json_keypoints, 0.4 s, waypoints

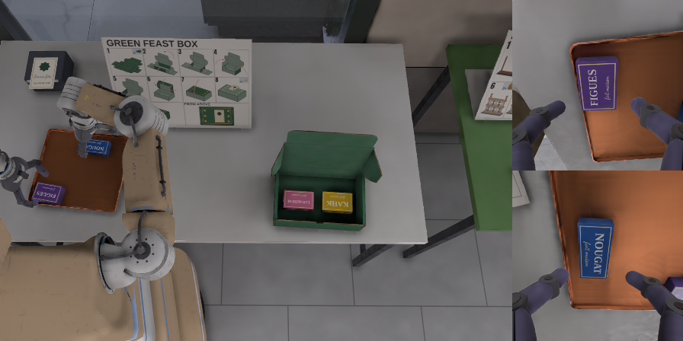R 476 -77 78, 7 26 -96, -95 31 1, 63, tips 0 -40 146, 0 39 147. L 355 73 77, -5 -13 -99, 93 -37 0, 72, tips 0 45 146, 0 -44 147. Base. Camera -149 -454 1297, 33 -7 -94, -20 -98 1
{"right": {"points": [467.5, -108.1, 193.4, 515.4, -90.4, 77.2, 437.1, -64.4, 78.2], "thumb": [0.0, -40.0, 146.1], "index": [0.0, 39.2, 146.6]}, "left": {"points": [361.8, 89.3, 195.5, 398.0, 56.2, 76.7, 312.5, 90.5, 76.8], "thumb": [0.0, 44.8, 145.9], "index": [0.0, -43.9, 146.5]}, "base": [0.0, 0.0, 0.000]}

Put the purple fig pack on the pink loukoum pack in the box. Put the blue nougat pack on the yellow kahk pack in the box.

{"right": {"points": [471.5, -104.7, 143.9, 520.8, -86.9, 28.3, 442.5, -60.3, 28.7], "thumb": [0.0, -39.4, 146.2], "index": [0.0, 40.1, 146.7]}, "left": {"points": [362.1, 88.2, 147.8, 398.7, 55.1, 29.0, 312.7, 89.4, 29.1], "thumb": [0.0, 45.0, 145.9], "index": [0.0, -44.3, 146.5]}, "base": [0.1, 0.2, 0.000]}
